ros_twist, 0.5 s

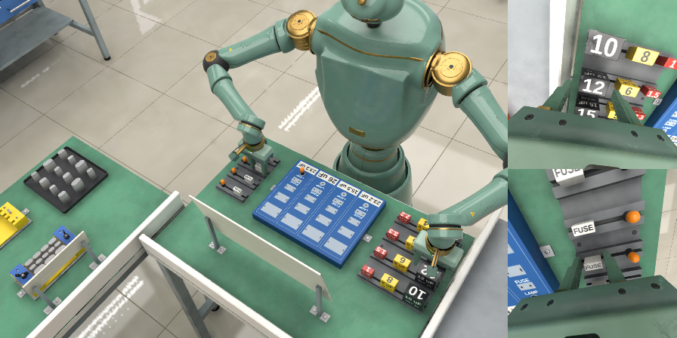R 413 -235 30, -1 0 -100, -5 -100 0, 39. L 510 405 88, -1 0 -100, -6 -100 0, 73. Base. Camera 1229 506 1333, -47 -44 -76, -57 81 -12

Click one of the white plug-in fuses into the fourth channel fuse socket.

right_twist: {linear: {x: 0.000, y: 0.002, z: 0.023}, angular: {x: 0.00, y: -0.01, z: 0.00}}
right_gripper: {position: 0.000}
left_twist: {linear: {x: 0.000, y: 0.000, z: 0.000}, angular: {x: 0.00, y: 0.00, z: 0.00}}
left_gripper: {position: 0.073}
cmd_vel: {linear: {x: 0.000, y: 0.000}, angular: {z: 0.000}}
